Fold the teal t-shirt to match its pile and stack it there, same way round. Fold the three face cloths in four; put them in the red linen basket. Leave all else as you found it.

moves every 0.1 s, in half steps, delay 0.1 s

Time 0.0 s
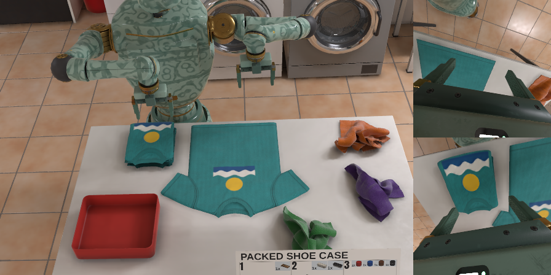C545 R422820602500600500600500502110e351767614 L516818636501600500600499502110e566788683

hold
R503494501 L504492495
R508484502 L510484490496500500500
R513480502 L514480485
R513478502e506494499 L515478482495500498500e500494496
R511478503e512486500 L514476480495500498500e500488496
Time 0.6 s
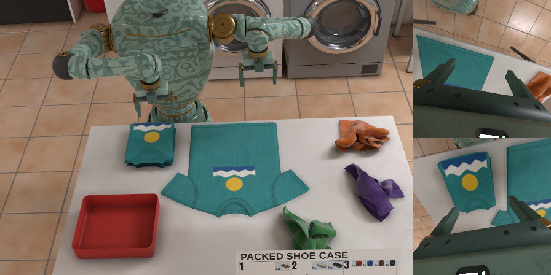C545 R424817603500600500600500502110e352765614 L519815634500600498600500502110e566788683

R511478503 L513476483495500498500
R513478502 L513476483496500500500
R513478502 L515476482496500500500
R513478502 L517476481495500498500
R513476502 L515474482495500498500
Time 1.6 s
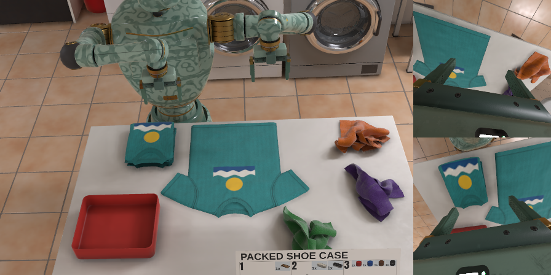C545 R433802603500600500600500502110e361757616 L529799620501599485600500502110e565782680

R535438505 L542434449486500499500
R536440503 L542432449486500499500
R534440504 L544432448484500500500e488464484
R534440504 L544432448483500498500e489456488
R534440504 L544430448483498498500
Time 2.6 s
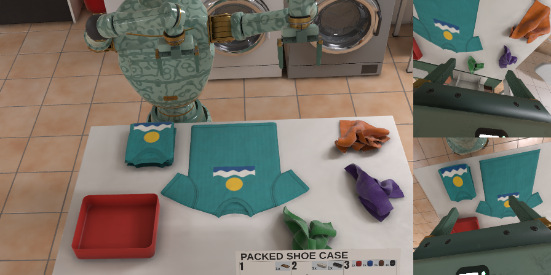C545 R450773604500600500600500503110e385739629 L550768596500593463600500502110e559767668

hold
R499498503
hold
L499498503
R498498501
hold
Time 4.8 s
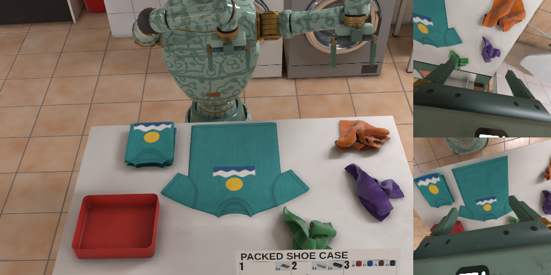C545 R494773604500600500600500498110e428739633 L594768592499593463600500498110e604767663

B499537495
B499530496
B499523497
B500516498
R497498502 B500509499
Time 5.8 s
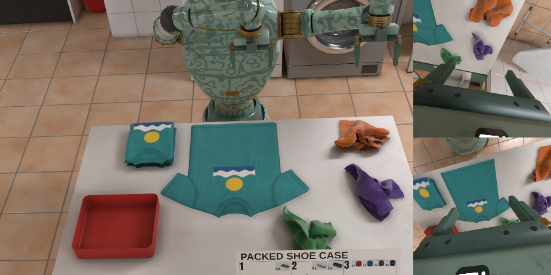C545 R510773604500600500600500496110e447739634 L610768590498593463600500496110e624767661

hold
hold
R482518505500514500495 L474520510502514496495
R466536510500526500489 L448540518504526495489
R459542512500532500500 L438546521506530494500
R459542512500532500495 L438546521506532494495
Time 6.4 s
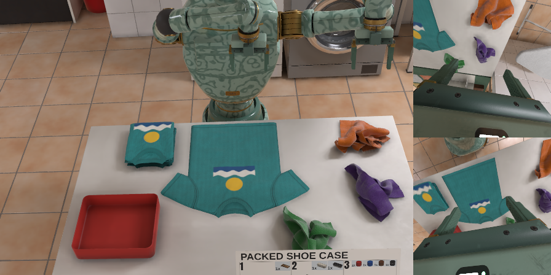C545 R507777605500600500599500487099e442741631 L605772591497593464599498486099e625769661

R461542513500532500500 L441548522506532494500
R461542513500532500494 L441548522506532494494
R460542514500532500500 L439546523508532493500
R460542514500532500495 L441546522509532495495
R460542511502532499500 L441548522507532496500
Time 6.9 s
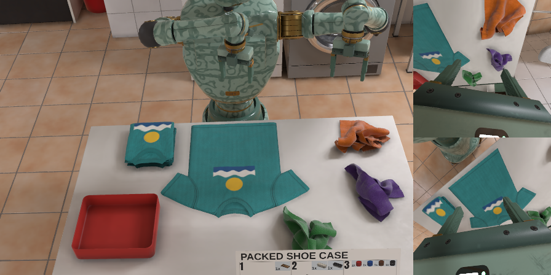C545 R496789609500600499590499457088e427748626 L588785597494595471590493458088e626773662

R460542511502532499495 L441548522506532494495
R461542513501532502500 L441546522506532494500
R461542513501532502494 L441544522506530494494
R461542513500532500500 L443546521506530494500
R459542512500530500495 L443548521506532494495
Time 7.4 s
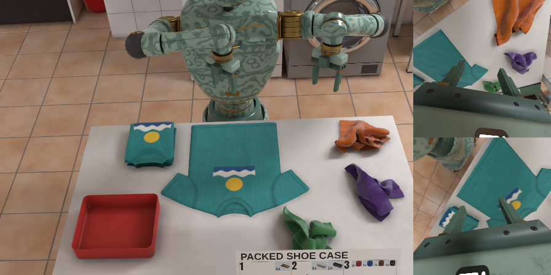C545 R485801612500600500573500432072e415757624 L572798603492597479573492433072e625775658

R460542511500530500500e458540499 L441546522506532494500
R461542513500532500494 L441546522507530496494
R461542513500532500500 L443546521507530496500
R460542511501532502495 L444546523506532494495
R461542513501532502500 L444546523506532494500
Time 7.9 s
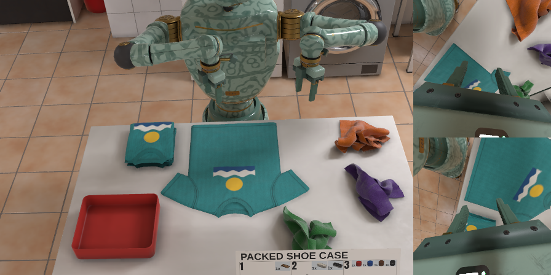C545 R475813615500600499550499413061e403767624 L556812608492599487550493414061e621777649

R461542513500532500495 L443546521506530494495
R461544513500530500500 L443544521506530494500
R460544511500530500494 L443544521506532494494
R460542511500532500500 L443546521504532495500
R461542513500532500495 L445546520504532495495
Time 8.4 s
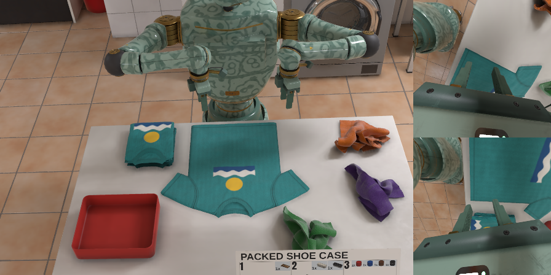C545 R463827619500600500519500402045e390778629 L539826614496600495518496402045e609782633

R461542513500532500500 L445546520506530494500
R463540512500528500500 L449542520506528494500
R477524508500518500500 L468524513503518498500
L490508506
hold
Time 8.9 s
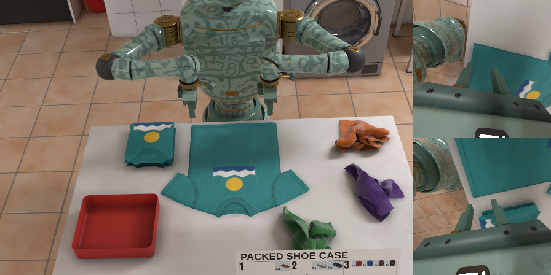C545 R454836621500600500496500400040e383783633 L527836619500600500496500400040e599786624

hold
hold
L500498500
R500500500
L502498499
R500500500
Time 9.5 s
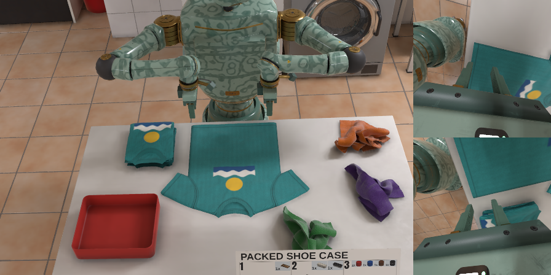C545 R455836621500600500495500400040e383783633 L527836619500600500496500400040e599786624

L500498500
hold
hold
R504528502 L502528503
R505556504 L506556503
R505566504 L508566502
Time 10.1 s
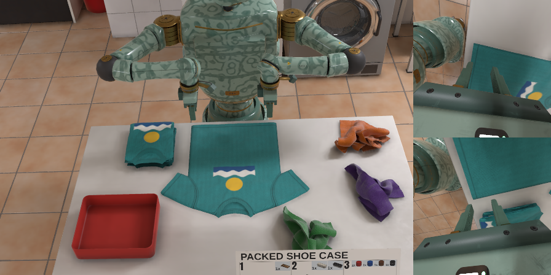C545 R455840622500600500496500400040e383785633 L527840619500600500496500400040e599788624

R505564502 L506564503
R505564504 L507564505
R505560504 L507560505
R504542502 L504542502
R501522502 L501522502
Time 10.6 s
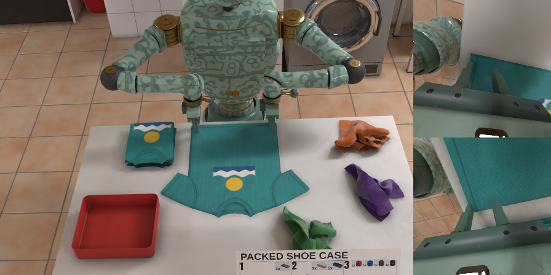C545 R456858622500600500496500400040e385795632 L529857619500600500496500400040e601801627

R499514503 L499512503
R501512502 L501512502
R500506500 L500508500
hold
hold
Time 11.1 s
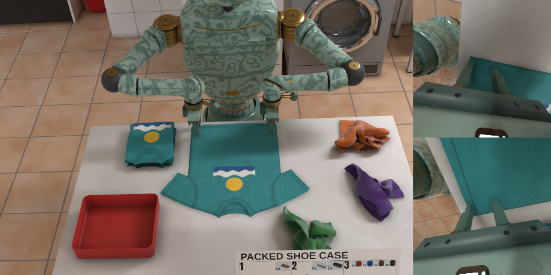C545 R456861622500600500496500400040e385798632 L529860619500600500496500400040e601804627

hold
R500500500
R500502500
R500506500
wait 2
R500504500500500500490 L500502500500500500490
R500504500500500500490 L500502500500500500490
L500502500500500500494
R500504500500500500504 L500502500500500500504
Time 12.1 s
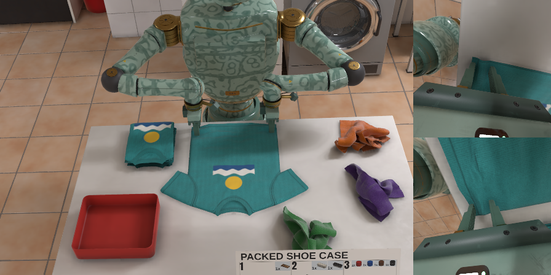C545 R456861622500600500496500400030e385798632 L529860619500600500496500400031e601804627

hold
hold
R500504500500500500491 L501502502500500500492
hold
hold
R500504500498500501503
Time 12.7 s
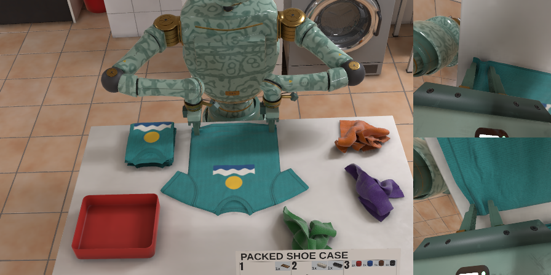C545 R456861622500600501496501400026e385798632 L529860619500600500496500400026e601804627

R498504501498500501496 L500502500500500500495
hold
hold
R500504500
R500504500500500500493 L500502500500500500493
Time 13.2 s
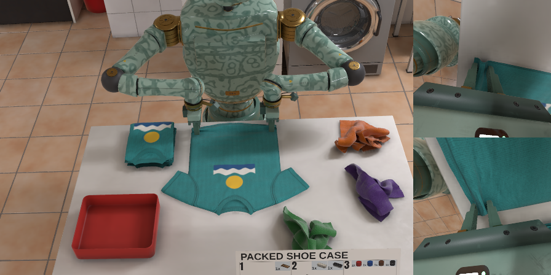C545 R456861622500600500496500400022e385798632 L529860619500600500496500400021e601804628

hold
R500504500500500500495 L500502500500500500495
hold
R500504500500500500496 L501502502499500498497
hold
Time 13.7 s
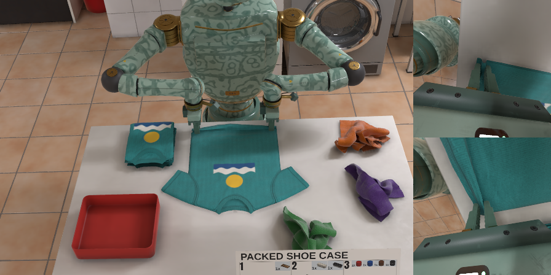C545 R456861622500600500496500400011e385798632 L529860619500600500496500400010e601804628

R500504500500500500503 L500502500500500500500
hold
R500504500500500500495
hold
hold
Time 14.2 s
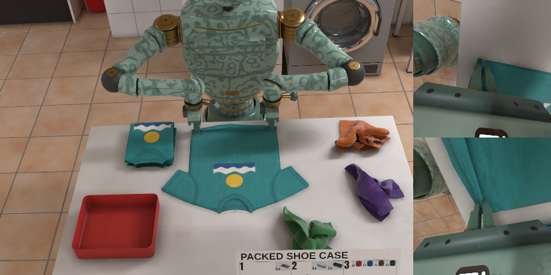C545 R456861622500600500496500400003e385798632 L529860619500600500496500400006e601804627

hold
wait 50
R502478495 L504478495
R506454490 L508452491
R508440491 L507438489
R507438489 L507438489
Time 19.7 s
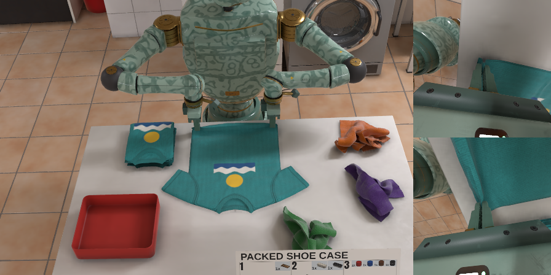C545 R457855621500600500496500400003e385795631 L530854618500600500496500400005e602800627

R510440481497500499500 L509440479497500499500
R512442473496500500500 L511442471496500500500e505470502
R512444468494500501500 L514444467496500500500
R511444466494500501500 L513444465495500498500
R511442466494500501500 L511442466495500498500
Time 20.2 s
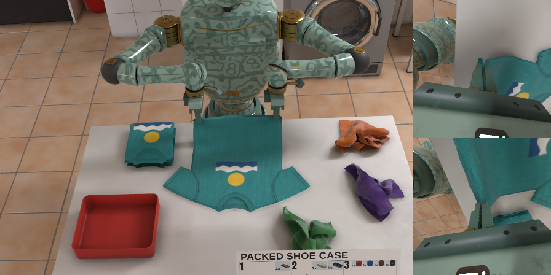C545 R460839614500600497495497400003e388785629 L533838611499600497496497400005e604790627

R512442468494500501500 L511444466493500499500
R514444467496500500500 L513444465494500501500
R514444467495500498500 L512444468494500501500
R509444474490500499500 L510444476491500500500
R505444484487500498500 L507444484489500501500
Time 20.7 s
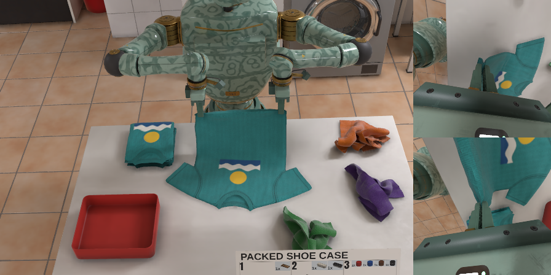C545 R463823604500600491495491400003e393775627 L536822601499600491496491401005e604781628

R505444488486500496500 L505446488489500504500
R505446488488500495500 L505446488489498504500
R505446488489500497500 L506446485488498502500
R505446488487500498500 L506446485488500502500
R507446487487500498500 L505446488489500504500
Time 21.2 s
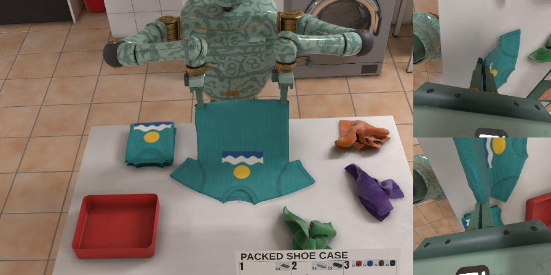C545 R464808600503598480495480402003e394767629 L538807597496598480497480402005e606773631

R507444487488502495500 L505444488489500504500
R505444488488502495500 L505444488487500505495
R504446491487500498500 L506446490487500505500
R504444502485500497500e500480509 L504446502486498503500
R503444517482502496500 L503444517484498504500
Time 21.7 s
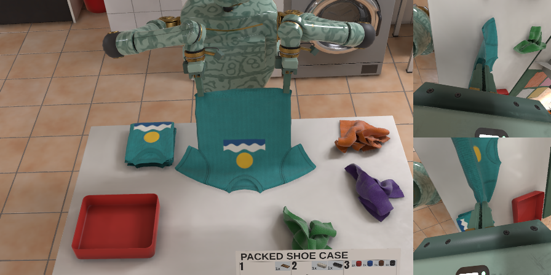C545 R466791598506594467494467406003e395758632 L539791595491594467499467406003e607766635

R500444525482502496500 L500442525482498505500e508480518
R500442525482502496500 L500442525482498505500
R499442523482502496500 L501444522481498504500
R499442523482502496500 L501444522481498504500
R500444525482502496500 L500442525482498505500
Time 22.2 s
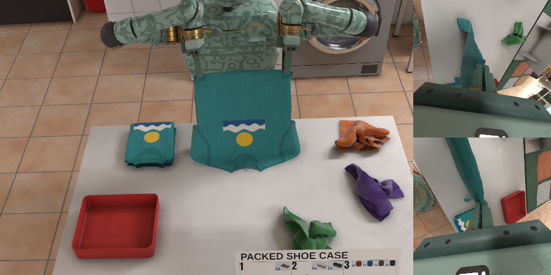C545 R466777603508588453491453412003e394752636 L539776600488587453502453412003e609761639

R501444527482502496500 L501444527482498505500
R500452537482502496500 L502452536483498503500
R500462548481502499500 L502462547482498501500
R501466555482502501500 L500466553482498501500
R504466555485502502500 L503466554484498500500
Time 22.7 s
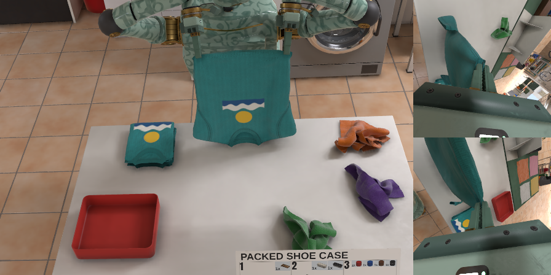C545 R467763615509577436488438423003e393742644 L540763612486577437505437422003e612753648

R503466554485504502500 L503466554484498500500
R500468553484502500500 L502468552487498501500
R500480548 L502480547491498500500
R500494541 L500494541
R502500536500502500500 L502500536
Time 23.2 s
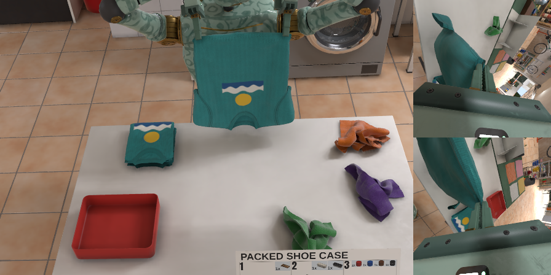C545 R467757627507570429487430430003e394736650 L540756624487570429507430429003e613748656

R500500537 L503500537
R499500539 L502498540
R500500537 L500498537
R500500521 L500500521e502492520
hold
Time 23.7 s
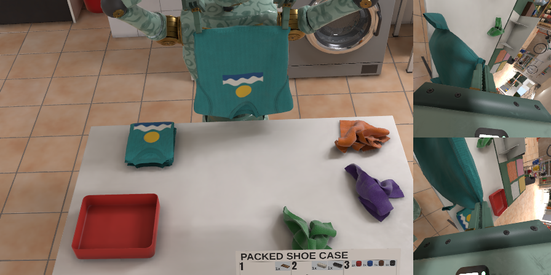C545 R468757637507570429487430430003e396732653 L541756634487570429507430429003e614745662

L500500500
hold
R499498503
hold
hold
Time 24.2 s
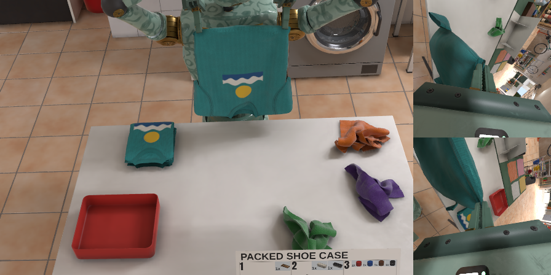C545 R468757637507570429487430430003e396732653 L541756634487570430507430429003e614745663

L499500503
hold
hold
L501498502
hold
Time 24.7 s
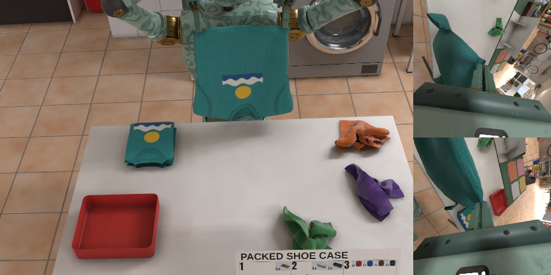C545 R468757637507570429487430430003e396732653 L541756634487570430507430429003e614745663

hold
hold
hold
hold
hold
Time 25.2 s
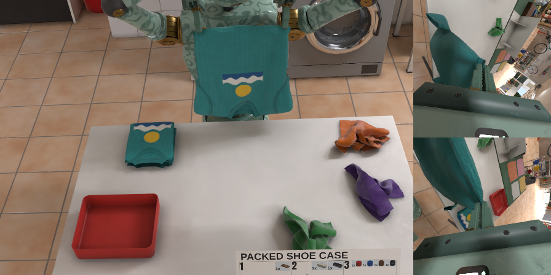C545 R468757637507570429487430430003e396732653 L541756634487570430507430429003e614745663

R500520488503500501500 L500522488502500499500e502512483
R501542477505498502500 L501544477504500500500e505526468
R498552469507498501500 L499552470507500501500
R499550470506500499500 L499548470507500501500
R498544471507500501500e496534468 L498542471508502498500
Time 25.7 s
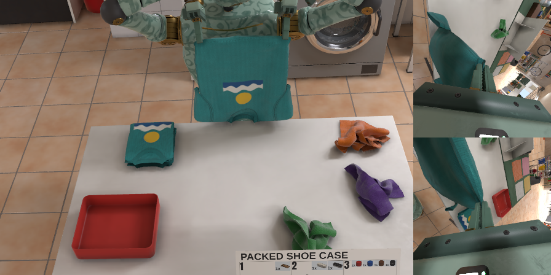C545 R468766631507573432487433427003e396736649 L541765629487573433506433426003e615749658

R499538466508498502500e495534471 L499538466507502496500
R499536462509498504500e495532475 L499538462508500498500e500520479
R499536462509500504500 L497536463510500497500
R498536464508500502500 L498534464509502495500
R497536463506498503500 L498536464507502496500
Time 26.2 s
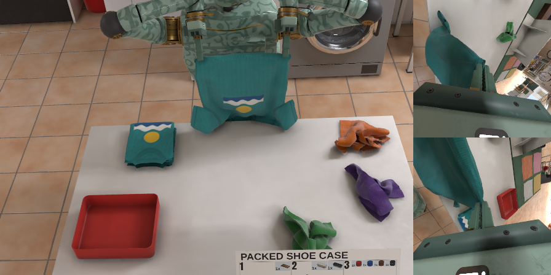C545 R467777622506579439490440421003e394745641 L540776619489579439504439421003e615755651

R497536463508498502500 L500536463507500496500
R500534463509500504500 L500536463510500497500
R500534463509500504500 L498536464510502497500
R500536463508498502500 L498536464507502496500
R497536463505498502500 L498534464505500497500
